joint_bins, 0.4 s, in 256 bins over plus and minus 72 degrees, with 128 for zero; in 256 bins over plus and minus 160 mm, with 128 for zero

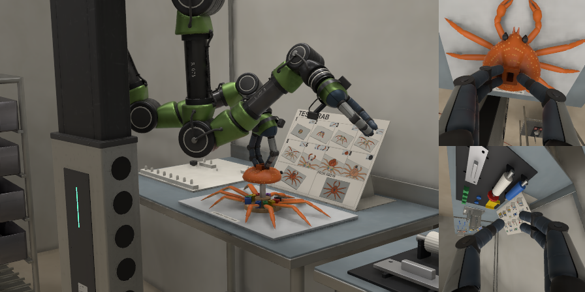R joints 62 -6 138 -40 -86 -90, 227 -643 1196, 34 -62 -71, 86 50 -3, 25, tips 0 -21 145, 12 20 147, -12 21 147. L joints -54 14 97 24 -84 138, 349 -205 1034, 2 6 -100, -14 -99 -7, 21, tips 0 16 144, 12 -22 146, -12 -22 146. Torso joints 787. Base. Camera -1056 -1441 1436, 69 70 -18, 71 -70 -2

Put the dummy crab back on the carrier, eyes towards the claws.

128 128 128 128 128 128 50 128 128 128 128 128 128 128 128 128 128 127 126 128 131 127 13 128 128 128 128 128 128 128 128 128 128 128 128 128
